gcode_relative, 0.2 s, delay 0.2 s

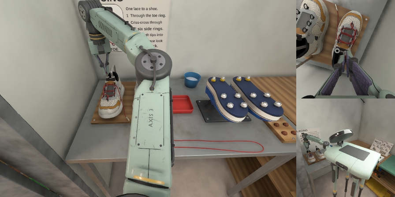R 853 4 193, 0 0 -100, -5 100 0, 3. Base. Head -17 41. Camera 236 -25 516, 72 -22 -66, -29 -96 0

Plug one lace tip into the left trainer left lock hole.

G91 G1 X-0.3 Y0.1 Z0.1 A0.0 B0.0 C0.0 S13.8
